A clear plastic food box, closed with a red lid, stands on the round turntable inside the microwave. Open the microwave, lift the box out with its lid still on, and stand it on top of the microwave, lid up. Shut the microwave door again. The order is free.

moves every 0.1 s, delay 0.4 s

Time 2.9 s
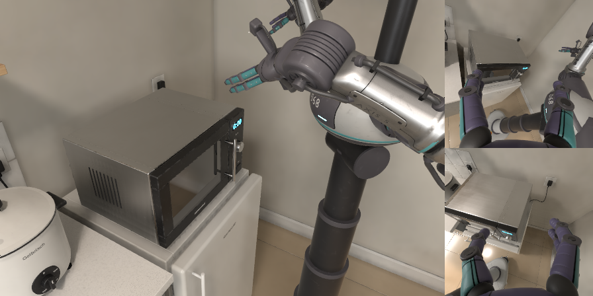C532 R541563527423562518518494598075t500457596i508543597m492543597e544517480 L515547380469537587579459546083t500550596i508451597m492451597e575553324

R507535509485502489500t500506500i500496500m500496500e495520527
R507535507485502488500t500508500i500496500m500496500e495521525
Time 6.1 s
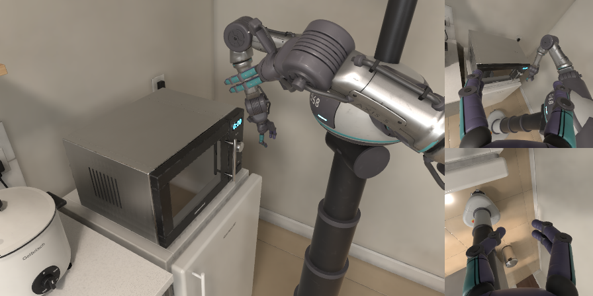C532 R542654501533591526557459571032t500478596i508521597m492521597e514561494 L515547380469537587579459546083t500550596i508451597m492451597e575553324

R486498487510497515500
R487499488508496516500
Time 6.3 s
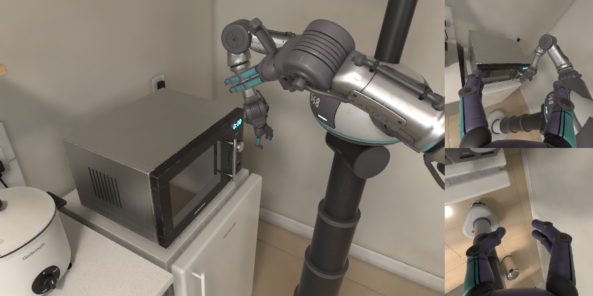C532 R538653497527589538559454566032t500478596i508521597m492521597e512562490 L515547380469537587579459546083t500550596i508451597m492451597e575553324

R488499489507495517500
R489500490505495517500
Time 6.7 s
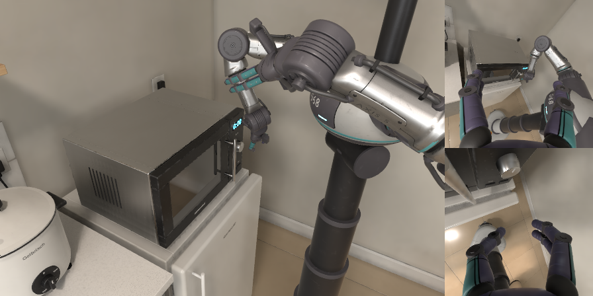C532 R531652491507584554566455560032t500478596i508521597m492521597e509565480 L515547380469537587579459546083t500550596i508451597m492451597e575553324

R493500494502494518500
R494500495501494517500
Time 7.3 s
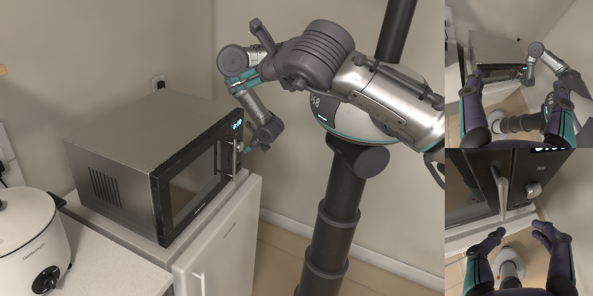C532 R524652485469574559572477566032t500478596i508521597m492521597e508573471 L515547380469537587579459546083t500550596i508451597m492451597e575553324

R500499500499496507500
hold
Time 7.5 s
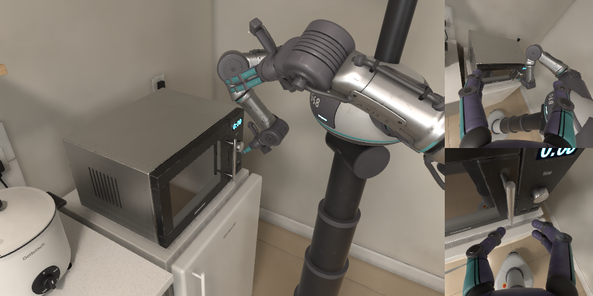C532 R523651485460571558572484568032t500478596i508521597m492521597e508577468 L515547380469537587579459546083t500550596i508451597m492451597e575553324

hold
hold
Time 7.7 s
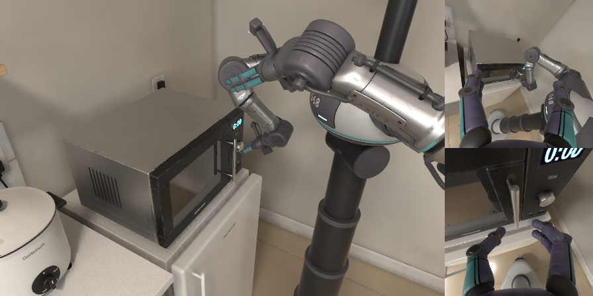C532 R522651484447565554568495573032t500478596i508521597m492521597e509581467 L515547380469537587579459546083t500550596i508451597m492451597e575553324

R495504504t500504500i500496500m500496500
R490509509t500506498i500496499m500496499
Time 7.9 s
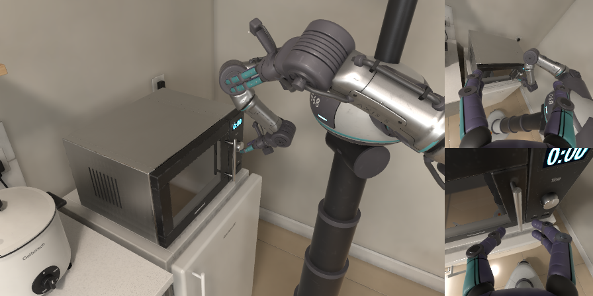C532 R522651484442563552566500575032t500478596i508521597m492521597e509583466 L515547380469537587579459546083t500550596i508451597m492451597e575553324

R487513513t500517495i500488497m500488497
R484516516499500499500t500502500i500498500m500498500
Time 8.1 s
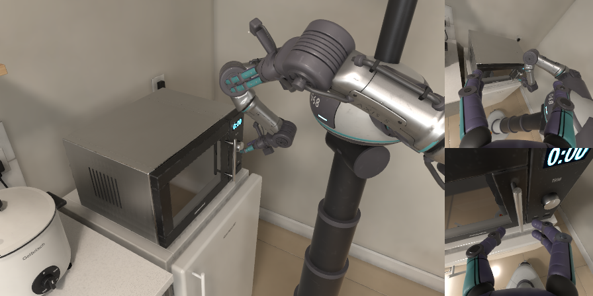C532 R522651484441562551566500575032t500478596i508521597m492521597e509583466 L515547380469537587579459546083t500550596i508451597m492451597e575553324

R483517517t500508498i500494499m500494499
R483516516499500499500t500493502i500504501m500504501
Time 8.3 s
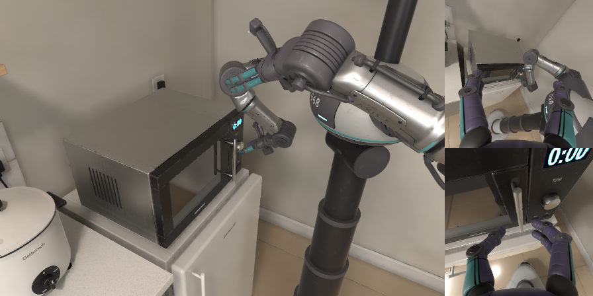C532 R522651484441562551566500575032t500478596i508521597m492521597e509583467 L515547380469537587579459546083t500550596i508451597m492451597e575553324

R487513513i500503501m500503501
R491510510
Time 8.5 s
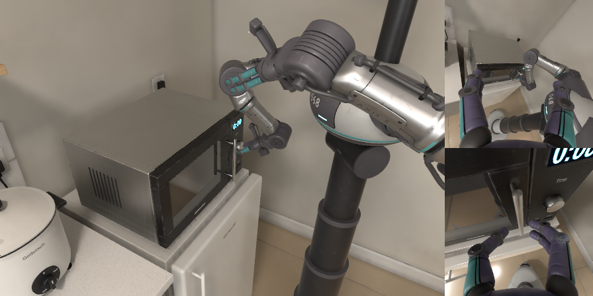C532 R518654487441562552566500575021t500484595i508517596m492517596e510584469 L515547380469537587579459546083t500550596i508451597m492451597e575553324

R495505505
hold
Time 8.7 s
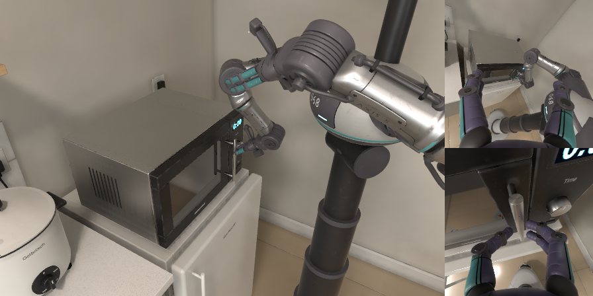C532 R514658491442563551566500575016t500487595i508514596m492514596e510584471 L515547380469537587579459546083t500550596i508451597m492451597e575553324

R500500500
Rt500501500i500498500m500498500
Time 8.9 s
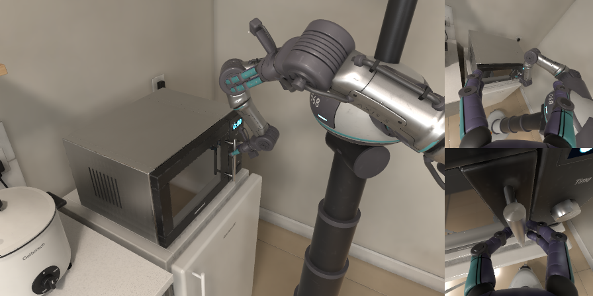C532 R511661494442564551566500575019t500485595i508515596m492515596e510585473 L515547380469537587579459546083t500550596i508451597m492451597e575553324

Rt500505500i500495500m500495500
hold
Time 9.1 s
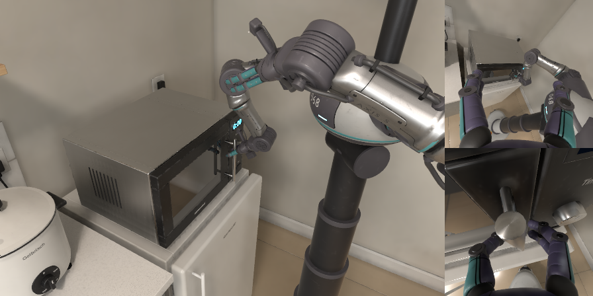C532 R510663495442564551566500575023t500482596i508517597m492517597e510585473 L515547380469537587579459546083t500550596i508451597m492451597e575553324

Rt500504500i500495500m500495500
Rt500504500i500495500m500495500
Rt500504500i500495500m500495500
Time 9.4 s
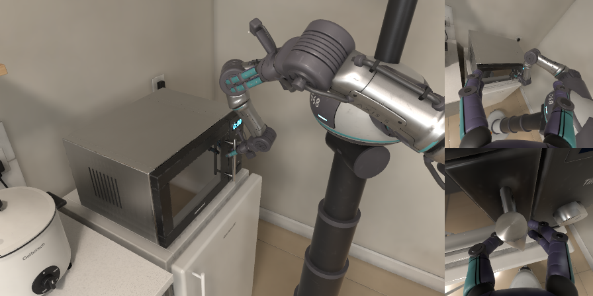C532 R510663495442564551566500575023t500482596i508516597m492516597e510585474 L515547380469537587579459546083t500550596i508451597m492451597e575553324

Rt500504500i500495500m500495500
Rt500505500i500495500m500495500
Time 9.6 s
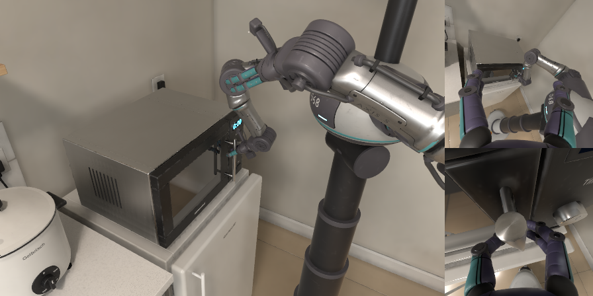C532 R510663495442564551566500575016t500486596i508513597m492513597e510585474 L515547380469537587579459546083t500550596i508451597m492451597e575553324

Rt500504500i500495500m500495500
Rt500505500i500495500m500495500
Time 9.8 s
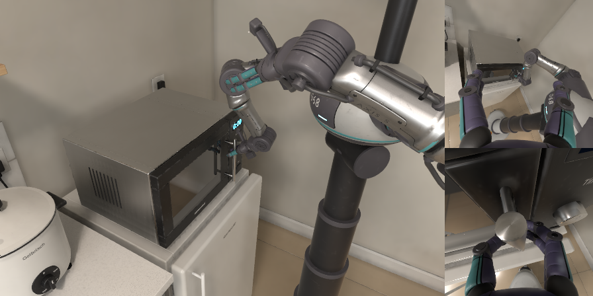C532 R510663495442564551566500575012t500488596i508510597m492510597e510585474 L515547380469537587579459546083t500550596i508451597m492451597e575553324

Rt500505500i500496500m500496500
R505499496500503499500t500505500
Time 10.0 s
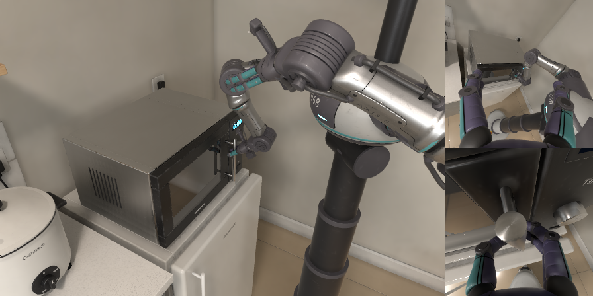C532 R510663495442564551566500575006t500490596i508508597m492508597e510585474 L515547380469537587579459546083t500550596i508451597m492451597e575553324

R510499493500506499500t500509495i500492496m500492496
R512500490500507500500t500520486i500482489m500482489
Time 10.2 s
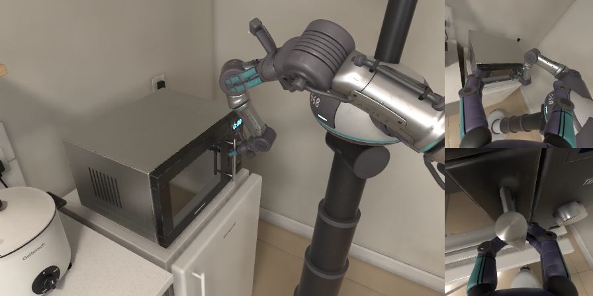C532 R510663495442564551566500575001t500493596i508505597m492505597e510585474 L515547380469537587579459546083t500550596i508451597m492451597e575553324

R514500488500508500500t500528472i500475480m500472478
R518500485500510500500t500527471i500475479m500471476
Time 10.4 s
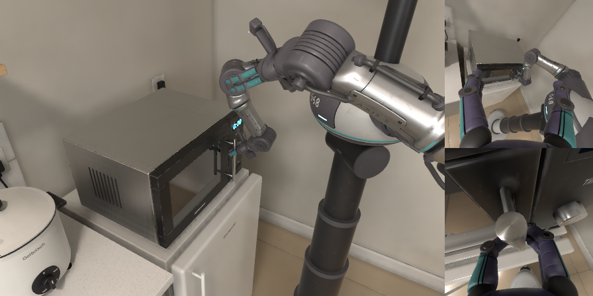C532 R510663495442564551566500575000t500495596i508503597m492503597e510585473 L515547380469537587579459546083t500550596i508451597m492451597e575553324

R520499483500512500500t500522477i500483486m500476480
R520499480500514500500t500507495i500493495m500491493
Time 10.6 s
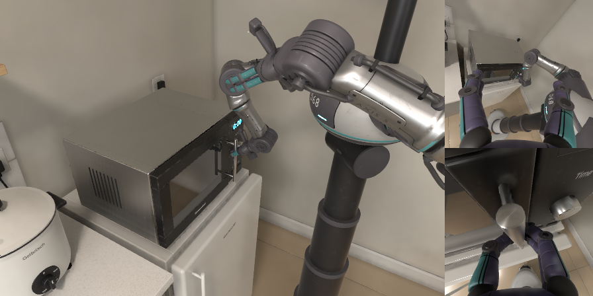C532 R512663493445564554570500571000t500497596i508501596m492503598e510585473 L514547380469537587579458546083t500550596i508451597m492451597e575553324

R521500477500516500500t500501503i500498500m500497500e502508487
R522500475499517500500t500496507i500503503m500503503e503509486
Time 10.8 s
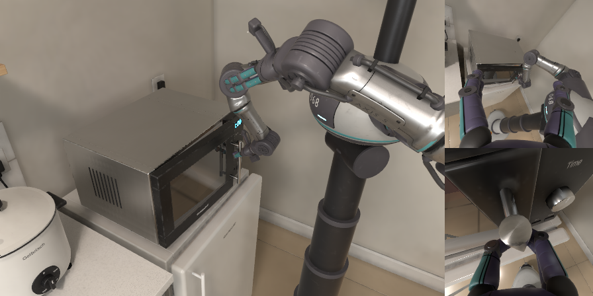C532 R515663491449564557574500567000t500509588i508489589m492493591e510586472 L514547380469537587579458546083t500550596i508451597m492451597e575553324

R522500473499517500500t500484513i500514509m500513507
R520500473499517500500t500477515i500522511m500520509
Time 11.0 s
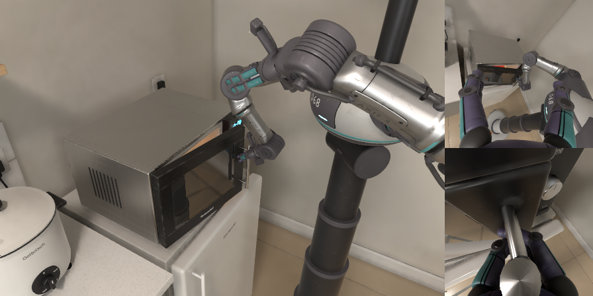C532 R520662487454564562580500559000t500518577i508483584m492483584e511588470 L515547380469537587579459546083t500550596i508451597m492451597e575553324

R519501472499517499500t500476514i500521509m500519507
R518500471499517499500t500478512
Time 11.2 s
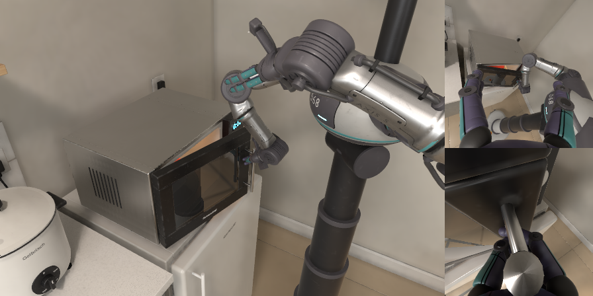C532 R525662482462564567587500549000t500518580i508484585m492486587e511589468 L515547380469537587579459546083t500550596i508451597m492451597e575553324

R517500471498517500500m500511504
R515500470498517500500m500509503
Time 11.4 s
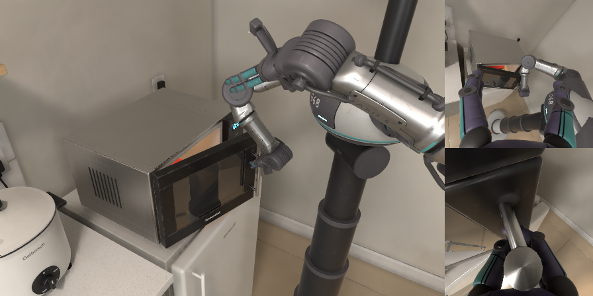C532 R528662478469564570591500541000t500517581i508487588m492488589e512591465 L515547380469537587579459546083t500550596i508451597m492451597e575553324

R514500469498517500500t500487506
R513500469498517500500
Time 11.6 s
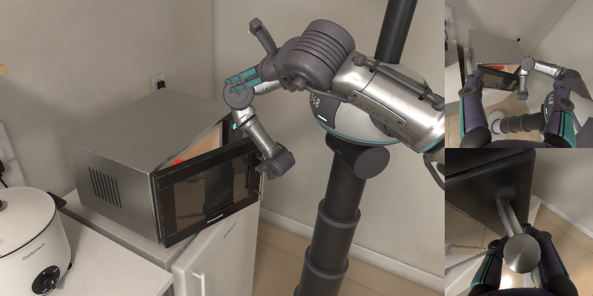C532 R534663470481565573597500526000t500506590i508498594m492499594e513593463 L515547380469537587579459546083t500550596i508451597m492451597e575553324

R512500468497517500500m500510504
R510500468497517500500i500510504
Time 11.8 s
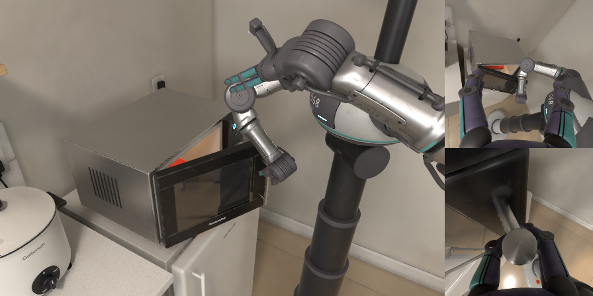C532 R538663464490566574599500513000t500504590i508499593m492499593e514595460 L515547380469537587579459546083t500550596i508451597m492451597e575553324

R508500467497516500500m500511504
R507500467497516501500m500510504
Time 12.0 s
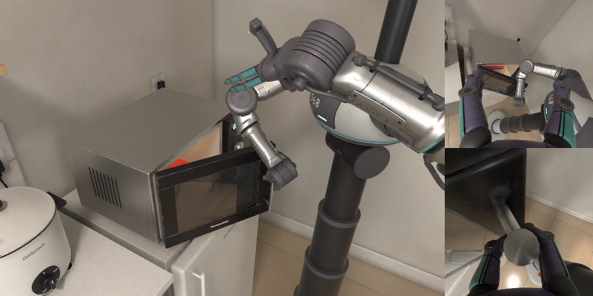C532 R541663457500567574600500500000t500504590i508499593m492499593e515596458 L515547380469537587579459546083t500550596i508451597m492451597e575553324

R506500467497516501500m500512504
R504500470497515501500m500514505
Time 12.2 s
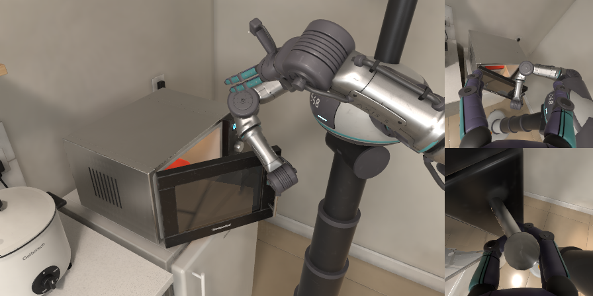C532 R544663450509569572599500488000t500504590i508499593m492499593e516597455 L515547380469537587579459546083t500550596i508451597m492451597e575553324

R503500474497513501500m500516505
R502500478497511501500m500512504
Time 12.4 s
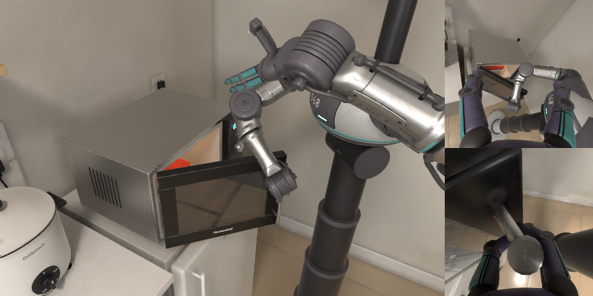C532 R546663443517570569597500476000t500504590i508499593m492499593e517598453 L515547380469537587579459546083t500550596i508451597m492451597e575553324

R501500481498510501500t500491504i500508504m500501501
R500500484498508502500t500493501i500506501m500499499
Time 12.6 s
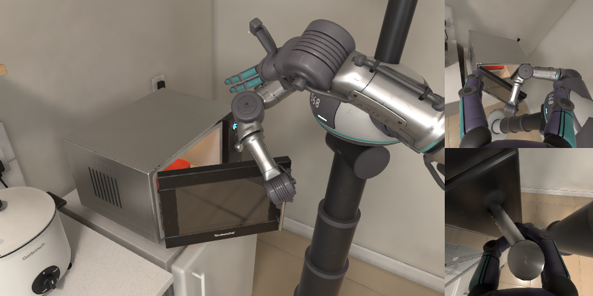C532 R547663438523571566594500467000t500504590i508499593m492499593e519599450 L515547380469537587579459546083t500550596i508451597m492451597e575553324

R500500487498506501500t500492500i500507500m500502499
R500500493499504500500t500490500i500510500m500507499
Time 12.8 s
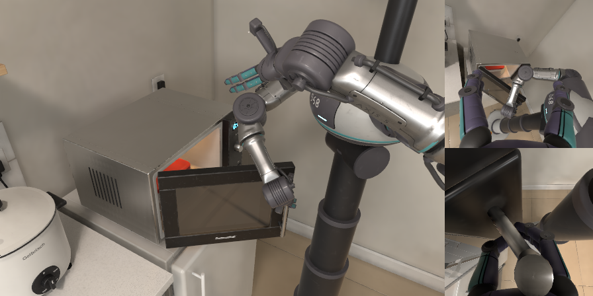C532 R548663430530573561590500456000t500498593i508502595m492510597e520600448 L515547380469537587579459546083t500550596i508451597m492451597e575553324

Rt500490500i500510500m500509500
R501500500
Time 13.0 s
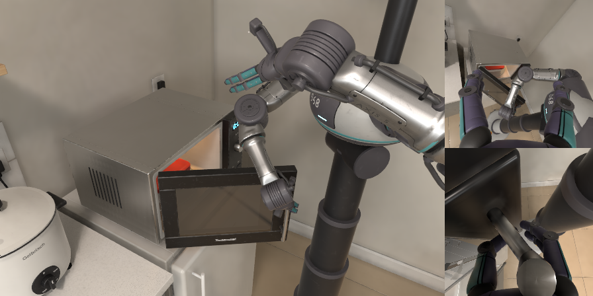C532 R548663426534574558586500449006t500492596i508507597m492511598e521600447 L515547380469537587579459546083t500550596i508451597m492451597e575553324

Rt500497500
R500499499
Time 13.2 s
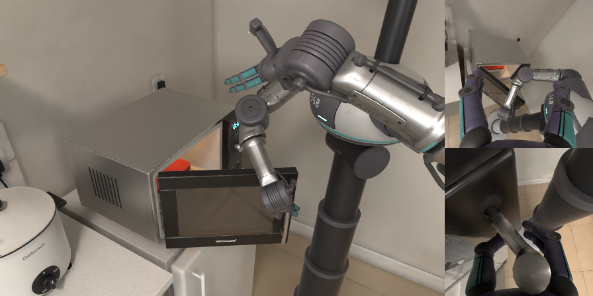C532 R548663424536575555584500446012t500488596i508511597m492511597e521600446 L515547380469537587579459546083t500550596i508451597m492451597e575553324

R497494496
R493486491t500498500i500502500m500502500
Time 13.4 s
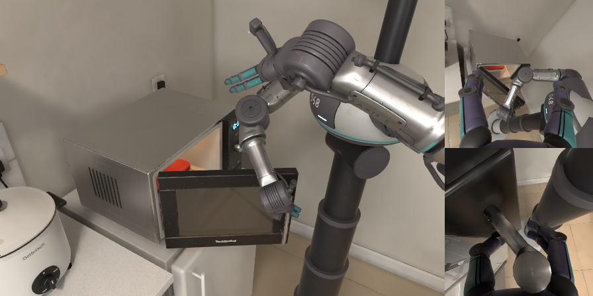C532 R548663424536575555584500445021t500483596i508516597m492515597e521600445 L515547380469537587579459546083t500550596i508451597m492451597e575553324

R488477485500499501500t500495500i500505500m500505500
R482470482499498503500m500505500
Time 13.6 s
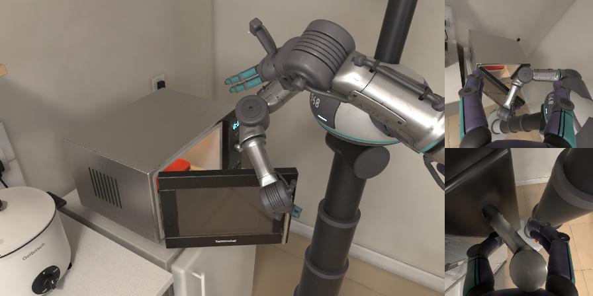C532 R548663424536575555584500445028t500480596i508519597m492519597e521601445 L515547380469537587579459546083t500550596i508451597m492451597e575553324

R476465484498496505500
R472462489498494507500
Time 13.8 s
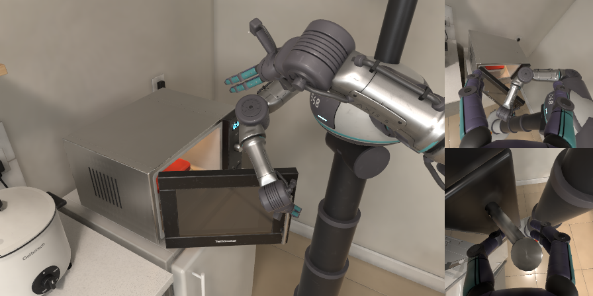C532 R547661422536575555584500445028t500480596i508519597m492519597e521600445 L515547380469537587579459546083t500550596i508451597m492451597e575553324

R470461498498492509500
R469461506498490510500
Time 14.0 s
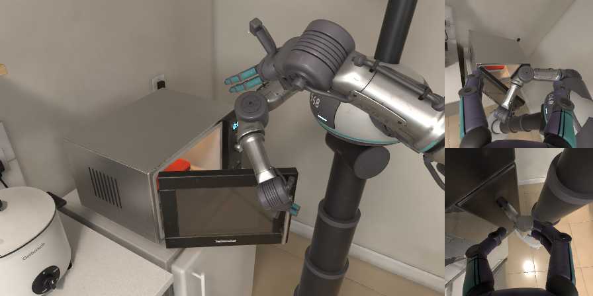C532 R544656419535576555584500446033t500477596i508522597m492521597e521597443 L515547380469537587579459546083t500550596i508451597m492451597e575553324

R469464515498488510500
R469468524498488510500e487463523
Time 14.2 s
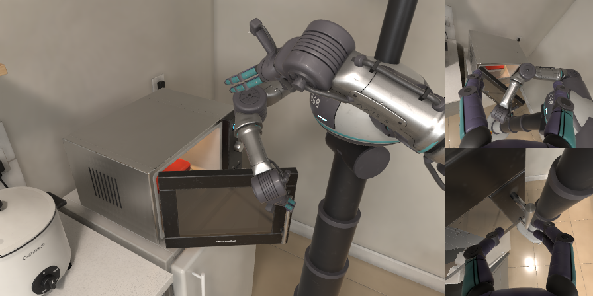C532 R539648415530578555586503449037t500475596i508524597m492524597e519592441 L515547380469537587579458546083t500550596i508451597m492451597e575553324

R471474532499487511500
R473480537501487511500
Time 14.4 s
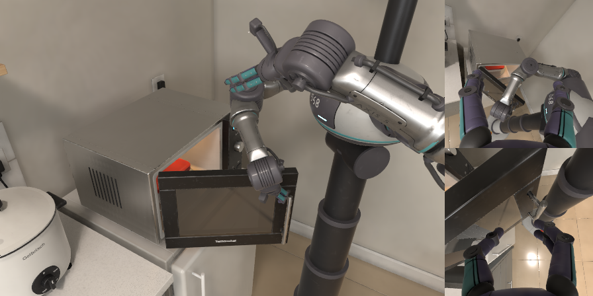C532 R532640415520581555589508455038t500475596i508524597m492524597e516585442 L515547380469537587579458546083t500550596i508451597m492451597e575553324

R474488541501487510500
R475495544501487511500
